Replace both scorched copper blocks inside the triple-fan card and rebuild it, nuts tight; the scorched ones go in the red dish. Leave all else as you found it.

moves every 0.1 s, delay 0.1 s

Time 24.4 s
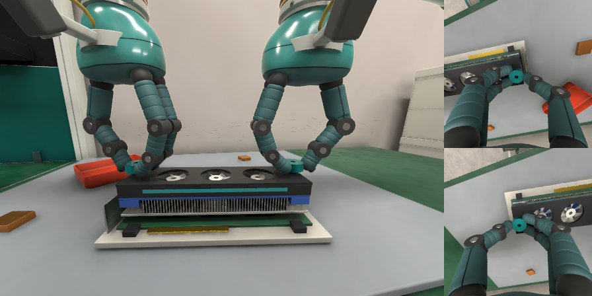C512 R522513296500600500400500505016t500483645i512516646m488516646e596464298 L474513296500600500402500522015t500516645i512483647m488484646e399454292

hold
hold
Rt500507498i500495498m500495498 Lt500492497i500507497m500506498
R500500500500501500500t500502499i500498499m500498499 L501499500500501500500t500497499i500503499m500502499
R500500500500502500500t500499500i500501500m500501500 Lt500501500i500499500m500499500
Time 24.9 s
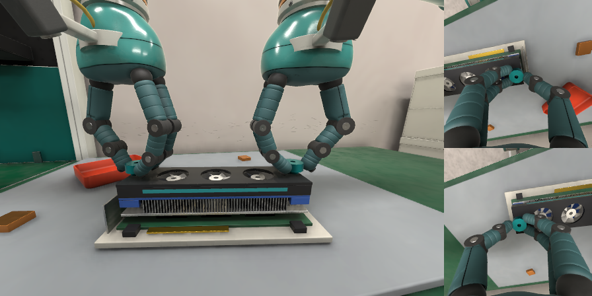C512 R522513296500600500400500505016t500483645i512516646m488516646e596463298 L474513296500600500402500522015t500516645i512483647m488484646e399454292

R501500500500504500500t500498500i500502500m500502500 L500499500500503500500t500502500i500498500m500498500
R501500500500511500500t500497500i500503500m500503500 L500500500500511500500t500503500i500496500m500496500
R500500500500521500500t500497500i500504500m500503500 L500500500500521500500t500504500i500496500m500495500
R500500500500535501500m500503500e500495499 L500500501500536501500t500505500
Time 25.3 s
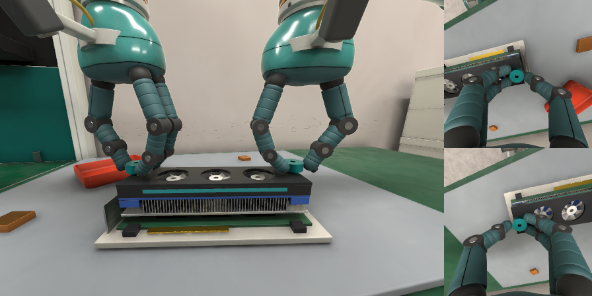C512 R522513296500600500401500514020t500481645i512518646m488519646e596463298 L474513296500600500405500530020t500519646i512480647m488482646e399455292

R499500499500548501500m500502500 L500500501500548501500e501501501
R499499499500553500500t500498500i500502500 L501500500500553501500
R499499499500554500500m500501500 L501500500500554500500
R499501499500555501500e500494499 L501501500500555500500
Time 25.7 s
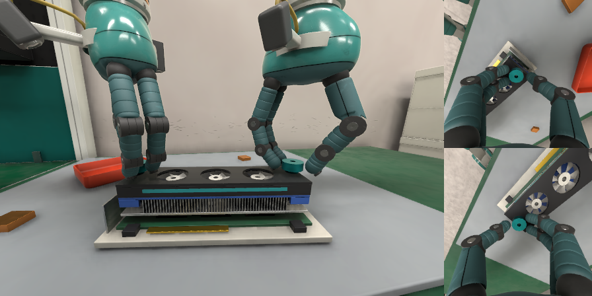C512 R522513296500600500430500571026t500479645i512521646m488521646e596461298 L474512297500600500443500582028t500523646i512477647m488478646e399456293

R499500500501555501500t500499500i500501500 L501500501501555500500
R499500500500555500500 L501500500501554500500
R499500500500555500500 L501500500500554501500e503503502
R499500500500554500500e501492499 L501500500500555501500
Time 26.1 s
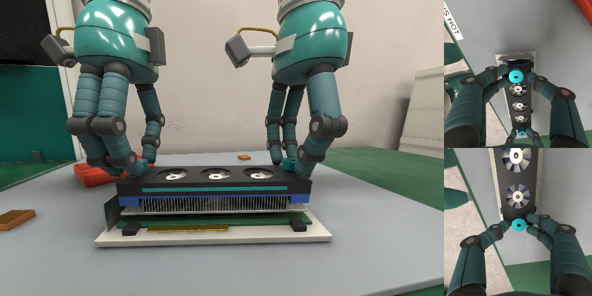C512 R521513296500600500505500600028t500477645i512522646m488522646e596458297 L474512297501600500521500598028t500523646i512477647m488478646e399459293

R499500500500554501500 L501500499500555500500
R499500501501555501500 L501500499500554500500
R500500501500555500500 L500500499501554500500
R500499501500555500500e499492499 L500500499501554500500
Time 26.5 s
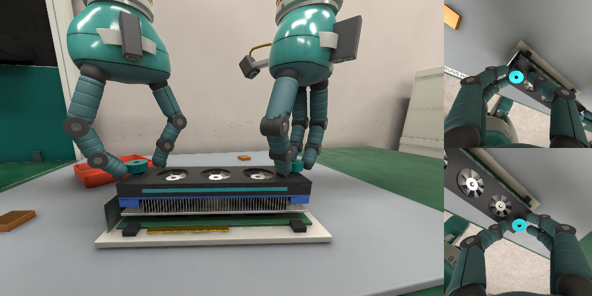C512 R521513296500600500577500564028t500477645i512522646m488522646e596456297 L475513296500600499586500551028t500523646i512477647m488478646e400461294

R499500501500555500500 L500500499500554501500
R500500501500554500500 L500500499500555501500e501503501
R500500501500554501500 L500500499500555500500
R501500501501555501500e501491498 L499500499500554500500
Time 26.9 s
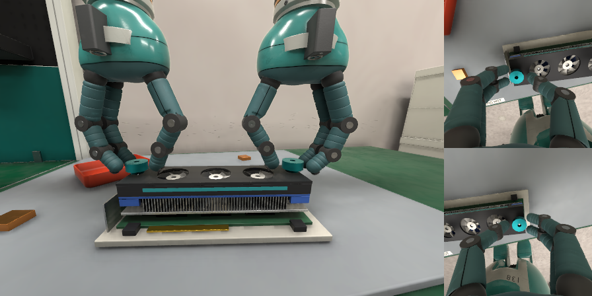C512 R521513296500600500599500486028t500477645i512522646m488522646e595453297 L475512296500600500596500471028t500523646i512477647m488478646e401463295

R501500501500555500500 L499501499500554500500
R500499501500554500500 L499500499500555500500
R500500501500554500500 L499500500501555500500e499502499
R501500500500555500500 L499500500501554501500
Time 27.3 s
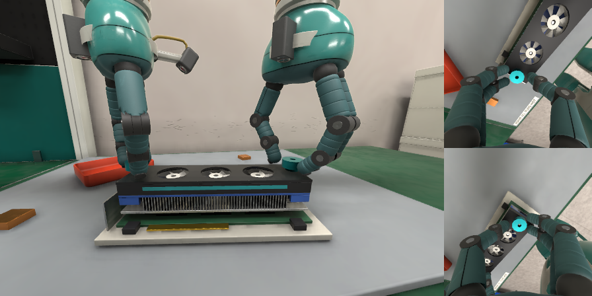C512 R521512297500600500557500418028t500477645i512522646m488522646e596450296 L475512296500600499543499410028t500523646i512477647m488478646e400466295

R502500500500555501500 L499500500500554501500
R501501500500554501500e501492497 L499501500500554500500
R501500500500554500500 L499500500500554500500
R501499499500555500500 L499499501500555501500
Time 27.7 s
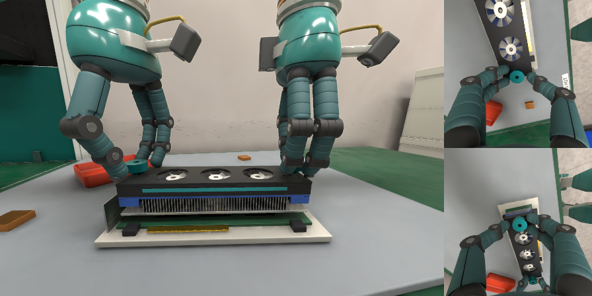C512 R521513297500600500478500402028t500477645i512522646m488522646e596448295 L474513296500600500464500407028t500523646i512477647m488478646e400468295

R501500499500555500500 L500500501500555501500
R501500500500555500500 L500501501500554500500e500503500
R500500499500551501500 L500500501500550500500
R500500499500531501500 L499500500500532500500
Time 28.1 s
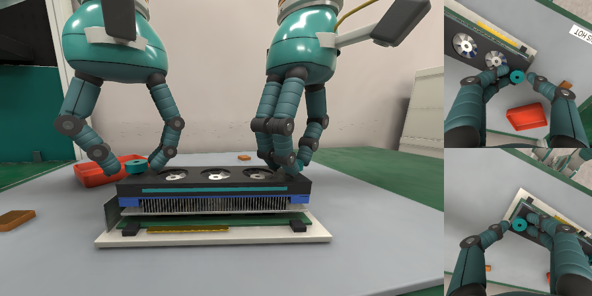C512 R522513297500600500413500450028t500477645i512522646m488522646e596445294 L474513296500600500407500463028t500523646i512477647m488478646e401470295

R500500500500511500500 L500500500
hold
hold
R500500500500499500500t500503500i500496500m500497500 Lt500495500i500505500m500503501
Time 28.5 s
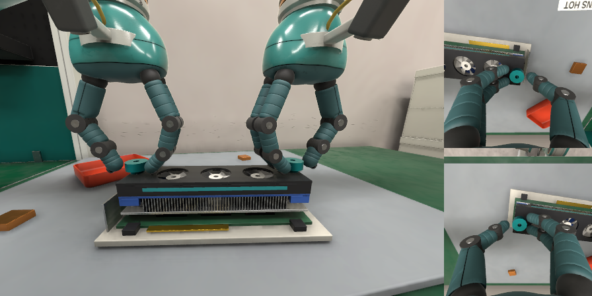C512 R522513297500600500403500477028t500477645i512522646m488522646e596445294 L474512296500600500400500491028t500523646i512477647m488478646e401471295

Rt500504500m500496500 Li500506500m500504501
R500500500500499500500i500496500 L500501500501499500500t500495500m500505500
Rt500504500i500496500m500496500 Lt500495500i500506500m500506500
R500500500500498500500t500504500i500495500m500496500 L500500499500498500500t500495500i500506500m500506500
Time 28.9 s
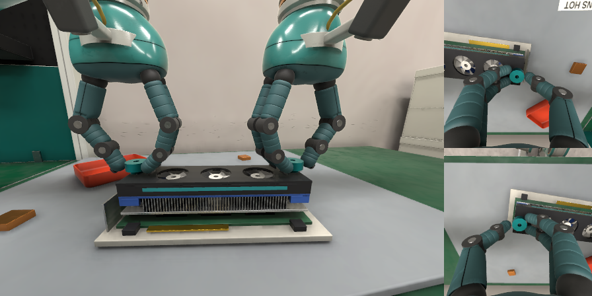C512 R522513297500600500403500476022t500480645i512519646m488519646e596445294 L474512296500600500400500490020t500519646i512482647m488481647e401471295

R500500500500496500500i500501500m500496500 L500500500500496500500t500500499i500501500m500506500
R500500500500489500500t500499501i500501500m500496501e501497499 L500500500500489500500t500497498i500503498m500503498
R500500500500479500500t500502500i500497499m500499500 L500500499500479500500t500493497i500505497m500504497
R500500500500464500500t500505498i500494498m500497498 L500500499500465500500t500491497i500506497m500504497
